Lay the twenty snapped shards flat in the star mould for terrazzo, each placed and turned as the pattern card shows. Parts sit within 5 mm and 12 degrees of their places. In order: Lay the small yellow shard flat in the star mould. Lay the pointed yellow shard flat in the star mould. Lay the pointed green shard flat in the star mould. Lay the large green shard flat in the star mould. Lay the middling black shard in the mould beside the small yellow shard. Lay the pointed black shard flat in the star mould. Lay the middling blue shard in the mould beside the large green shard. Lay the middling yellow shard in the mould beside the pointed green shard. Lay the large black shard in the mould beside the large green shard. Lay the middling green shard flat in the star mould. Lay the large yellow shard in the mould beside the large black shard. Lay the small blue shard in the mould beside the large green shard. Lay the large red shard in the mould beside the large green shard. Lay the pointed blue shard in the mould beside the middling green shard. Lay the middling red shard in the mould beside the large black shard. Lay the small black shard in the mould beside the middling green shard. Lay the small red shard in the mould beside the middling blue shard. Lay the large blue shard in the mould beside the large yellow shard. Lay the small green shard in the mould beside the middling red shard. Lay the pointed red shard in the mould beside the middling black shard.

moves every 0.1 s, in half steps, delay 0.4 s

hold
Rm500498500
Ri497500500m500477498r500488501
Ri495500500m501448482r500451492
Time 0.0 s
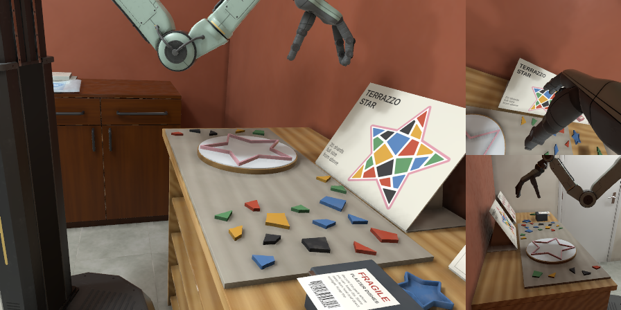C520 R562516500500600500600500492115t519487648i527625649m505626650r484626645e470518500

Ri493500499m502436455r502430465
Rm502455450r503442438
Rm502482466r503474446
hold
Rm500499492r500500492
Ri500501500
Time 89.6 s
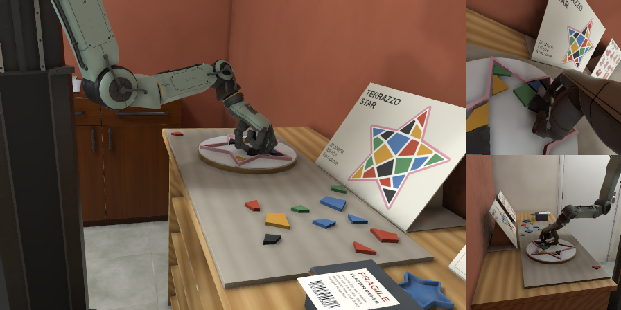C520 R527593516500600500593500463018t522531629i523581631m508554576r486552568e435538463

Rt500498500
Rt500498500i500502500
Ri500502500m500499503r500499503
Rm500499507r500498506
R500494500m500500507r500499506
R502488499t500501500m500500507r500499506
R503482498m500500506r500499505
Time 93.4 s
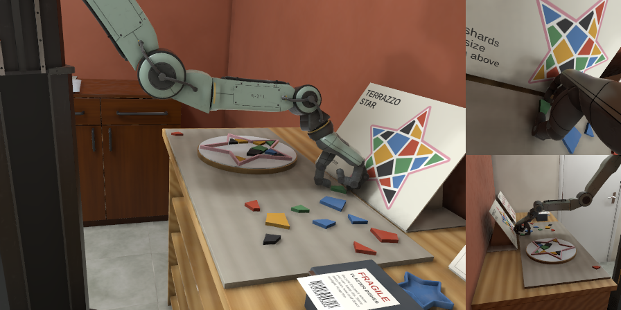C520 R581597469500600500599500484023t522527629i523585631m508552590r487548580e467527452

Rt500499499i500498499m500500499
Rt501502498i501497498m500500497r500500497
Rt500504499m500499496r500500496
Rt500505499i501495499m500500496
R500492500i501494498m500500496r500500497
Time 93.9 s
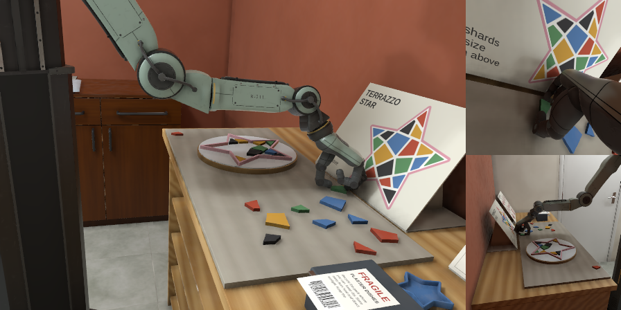C520 R581598469500600500599500484017t522530629i523579631m508552590r487548580e467527452

R500484500m500500496r500500497
R498474501500498500500m500500496r500500497
R494464505m500500496r500501497
R480460513m500500496r500501497
R463460525
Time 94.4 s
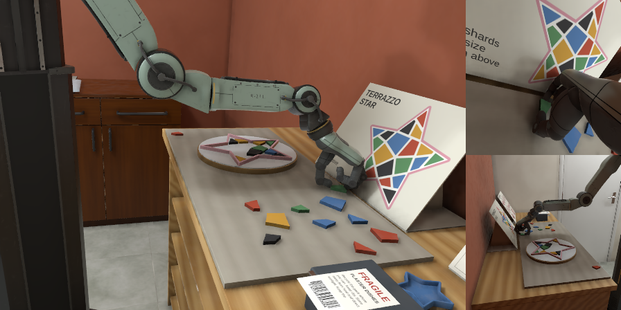C520 R580597469500600500599500484016t523531629i523580631m508552584r487548575e466527452

R440466540500498500500m500501497r500501497
R419474552500496500500
R404486561500496503500
R396494567500496503500m500501499r500502499
R395500570501496502500
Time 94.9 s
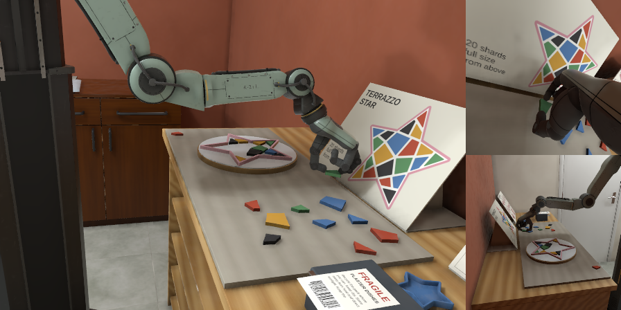C520 R575587473501600500599499485016t523531629i524580631m508552578r487549570e461530452

R395502570501496502500
R394502568500496503500
R394504568500494503500
R395506570
R397506569501496502500
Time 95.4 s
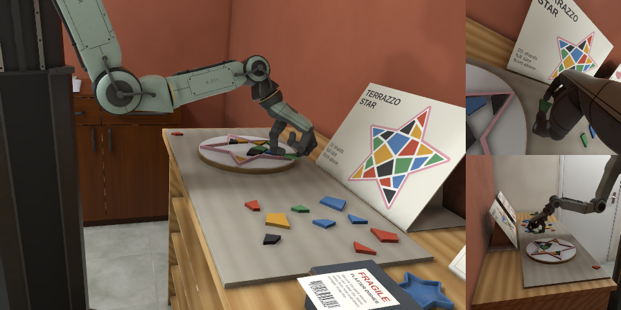C520 R551584489501600500599499488017t523531629i524580631m508554576r486552568e442538453

R400508566501496502500
R406510562500496503500
R422512550500496503500
R443510537
R465510523501498502500
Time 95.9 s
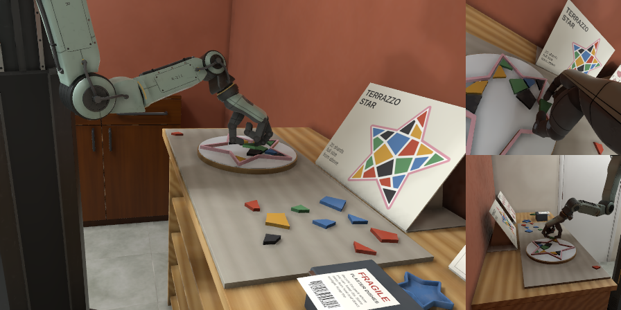C520 R520585510501600500600499493017t523531629i524580631m508554576r486552568e426542452

R484508512
R494506505
hold
R498502501501498502500
hold
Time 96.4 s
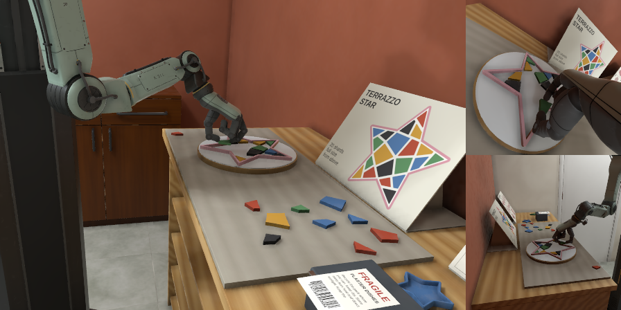C520 R504587521501600500600499495017t523531629i524580631m508554576r486552568e421542451

R502500499
hold
hold
hold
R500506500500502500500
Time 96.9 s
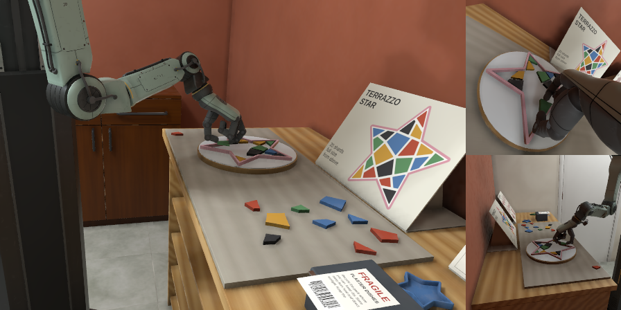C520 R503588521500600500600500496017t523531629i524580631m508554576r486552568e420543451

R500514500500504500500
R500518500500504500500
R500518500
R500514500
R500508500t500503498i500496498
Rt500501500i500499500
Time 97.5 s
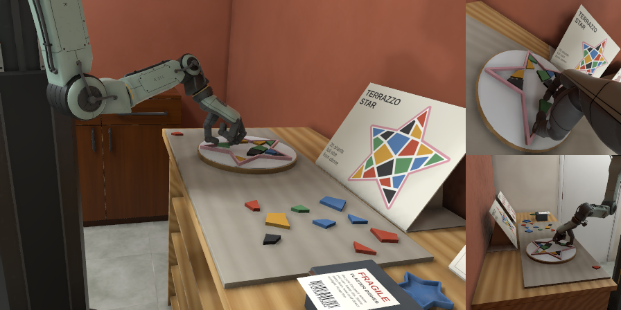C520 R503590521500600500600500494017t523531629i524580631m508554576r486552568e420542451

R500500500t500499500i500501500
hold
Rt500498500i500501500
Rt500498500i500503500m500499506r500498505
Rt500499500m500499507r500497508
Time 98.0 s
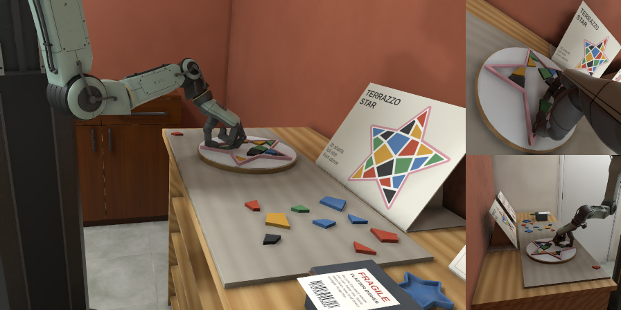C520 R503593521500600500600500493017t523531629i523580631m508554576r486552568e420542451

Rt500500499m500500507r500497508
Ri499501499m500500507r500499506
R500496500m500500506r500500504
R500490500m500500505r500500503
R500482497
